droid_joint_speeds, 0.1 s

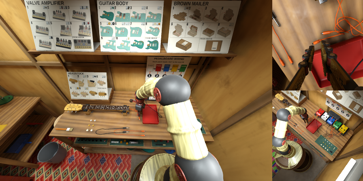R joints -11 9 36 97 0 36 127, 533 99 97, 0 0 -100, 90 -44 1, 17. Torso joints 246. Base. Camera 58 184 900, 70 -8 -71, -11 -99 0

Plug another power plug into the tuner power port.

[0.00, 0.02, 0.01, 0.00, 0.00, -0.03, -2.02, 0.87, 0.000, 0.000, 0.000, 0.00]
